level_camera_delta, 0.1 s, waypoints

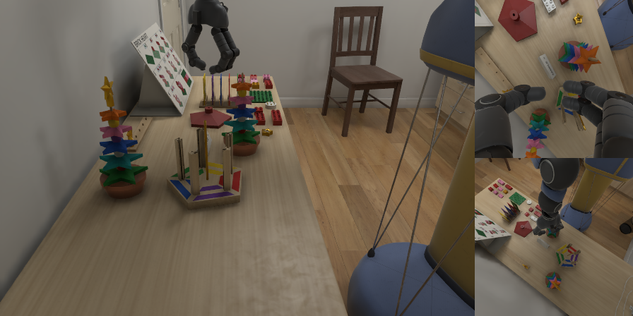R -74 261 950, -1 100 0, 83 0 -55, 27, tips 0 -25 158, 15 24 160, -15 25 160. Camera 1245, 0 49 87, 100 0 0

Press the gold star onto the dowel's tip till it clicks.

R428532501500479501499t500500500i500498499m500499500
